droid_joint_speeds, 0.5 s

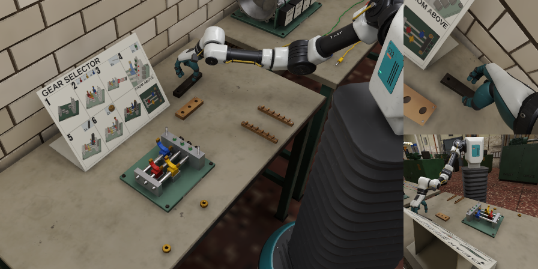R joints 26 28 64 8 -60 30, 538 -525 909, 0 0 -100, 80 -60 -1, 43, tips 15 18 124, 24 76 126, 6 76 126, -10 40 66, -21 39 59. Torso joints 458. Base. Camera 650 798 1954, -9 -69 -72, -99 12 1

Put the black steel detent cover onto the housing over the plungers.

[0.02, 0.00, -0.07, -0.04, 0.02, 0.06, 0.55, 0.000, 0.000, 0.000, 0.000, 0.000, 0.000, 0.000, 0.000, 0.000, 0.000, 0.000, 0.000, 0.000, 0.000, 0.000, 0.000, 0.000, 0.000, 0.000]
